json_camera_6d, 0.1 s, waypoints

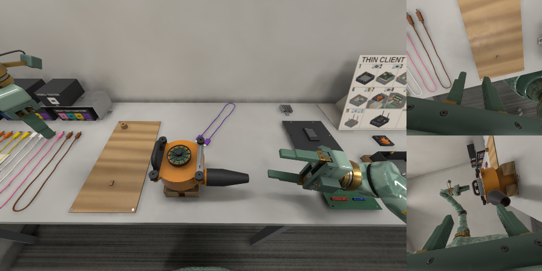R 183 72 369, -98 -13 15, 2 68 73, 80. L -397 -13 376, 1 67 74, 88 35 -33, 30. Base. Head 0 48. Camera 1293, 0 -67 -74
{"right": {"position": [0.183, 0.072, 0.369], "rotation": [0.197, -0.720, 0.666, 0.020, 0.682, 0.731], "gripper": 0.080}, "left": {"position": [-0.397, -0.013, 0.376], "rotation": [0.483, -0.651, 0.585, 0.876, 0.353, -0.329], "gripper": 0.030}, "base": [0.000, 0.000, 0.000], "head": [-0.001, 0.836]}

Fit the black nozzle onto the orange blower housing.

{"right": {"position": [0.191, 0.059, 0.356], "rotation": [0.183, -0.723, 0.666, 0.006, 0.678, 0.735], "gripper": 0.080}, "left": {"position": [-0.398, -0.012, 0.376], "rotation": [0.483, -0.651, 0.586, 0.876, 0.353, -0.329], "gripper": 0.030}, "base": [0.000, 0.000, -0.001], "head": [-0.011, 0.832]}
